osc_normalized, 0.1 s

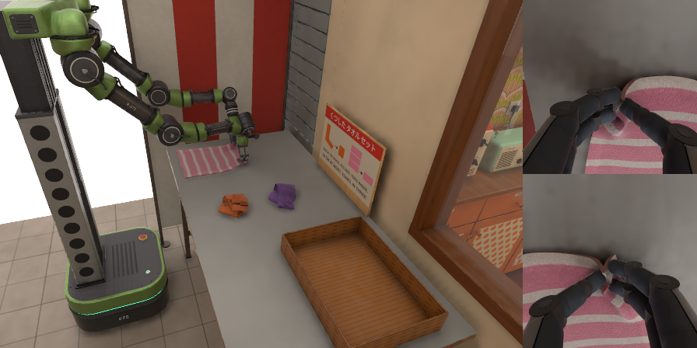R 679 -65 806, 3 0 -100, -4 -100 0, 2, tips 0 -13 146, 12 7 148, -12 4 148. L 686 94 816, 3 0 -100, -5 -100 0, 0, tips 0 18 143, 12 3 145, -12 1 144. Base. Camera 204 -1501 1713, 31 77 -55, 94 -35 4

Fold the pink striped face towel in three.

[-0.084, -0.002, 0.083, -0.002, -0.072, 0.000, 1.00, 0.000, 0.061, -0.041, 0.000, -0.050, -0.029, 0.000, -0.048, -0.028, -0.086, -0.006, 0.079, -0.002, -0.063, 0.000, 1.00, 0.000, 0.000, 0.000, 0.000, 0.000, 0.000, 0.000, 0.000, 0.000, 0.000, 0.000, 0.000]
